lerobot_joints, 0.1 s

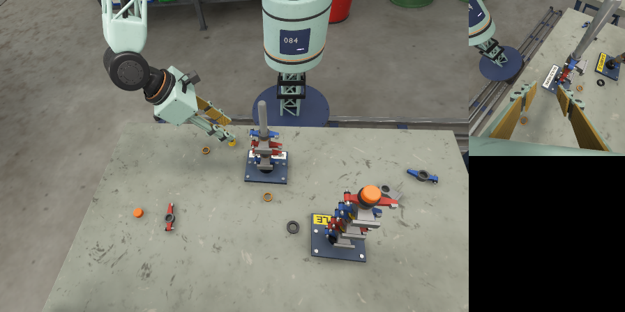R joints 28 48 101 24 58 24, 673 -208 204, -18 48 -86, 94 34 0, 58. Torso joints 162. Camera 1156 -19 837, -51 -19 -84, -14 98 -14
{"j1.pos": 27.8, "j2.pos": 47.8, "j3.pos": 101.0, "j4.pos": 24.1, "j5.pos": 57.6, "j6.pos": 24.2, "grip.pos": 33, "t1.pos": 161.8}

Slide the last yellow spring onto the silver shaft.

{"j1.pos": 26.5, "j2.pos": 51.4, "j3.pos": 100.6, "j4.pos": 17.0, "j5.pos": 55.9, "j6.pos": 16.3, "grip.pos": 33, "t1.pos": 161.8}
